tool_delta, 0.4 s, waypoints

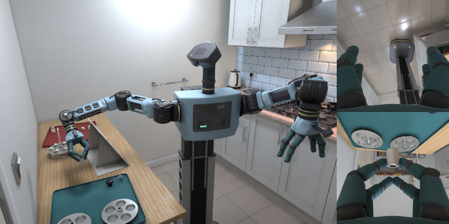R -427 549 955, 45 68 -58, 79 0 61, 15, tips 19 -16 130, 19 16 131, -19 6 127, -19 -6 127. L 443 403 688, 0 100 0, -98 0 -20, 112, tips 19 66 131, 19 -66 131, -19 -66 131, -19 66 131. Base. Camera 760, -1 33 94, 100 3 0

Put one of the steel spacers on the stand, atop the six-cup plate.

R500499500500500500485t500510496i500482493m500495497r500505497 L500501500500500500500 B405472500
